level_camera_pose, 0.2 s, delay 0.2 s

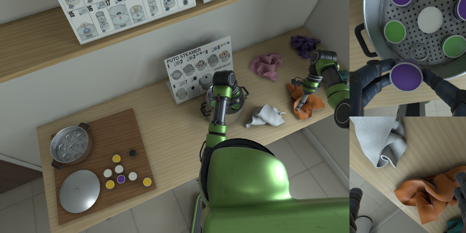R 614 951 564, 1 100 7, 21 -7 97, 126, tips 0 -75 146, 12 74 147, -12 74 147. L 220 941 512, -12 99 -1, 99 12 2, 34, tips 0 26 145, 12 -25 147, -12 -25 147. Base. Camera 1131, -4 90 43, 100 5 0
R653738391501600507521493597126t500500500i500500500m500500500 L555735378488599499599512502034t500500500i500500500m500500500 B500500500

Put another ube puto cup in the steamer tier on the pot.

L559737380488599500599512499019t500492498i500507498m500507498
